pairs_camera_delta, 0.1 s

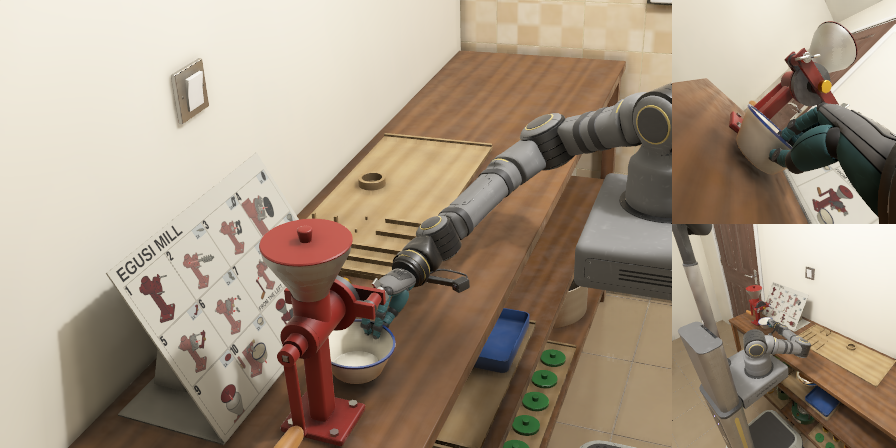R 64 171 1485, -36 93 -11, -51 -29 -81, 0, tips 14 35 103, 19 45 105, 4 48 104. Base. Camera 909, -8 -88 -47

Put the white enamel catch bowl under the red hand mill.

position x=-11 y=+15 z=-8 rotation rx=-0.2 ry=-0.1 rz=+0.4 grip=+1 thumb thumb_x=+2 thumb_y=+12 thumb_z=-5 index index_x=-2 index_y=-10 index_z=-5 middle middle_x=+0 middle_y=-5 middle_z=-3 | base forward=+0 left=+0 turn_left=+0.0
